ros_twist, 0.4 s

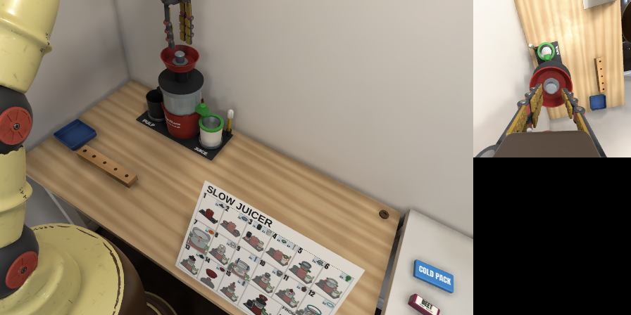R 753 73 399, 1 0 -100, -94 35 -1, 44. Base. Camera 8 -369 904, 61 17 -78, 37 -92 9

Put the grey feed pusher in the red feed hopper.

twist: {linear: {x: -0.121, y: -0.014, z: 0.106}, angular: {x: 0.00, y: 0.00, z: 0.00}}
gripper: {position: 0.080}
cmd_vel: {linear: {x: 0.000, y: 0.000}, angular: {z: 0.000}}
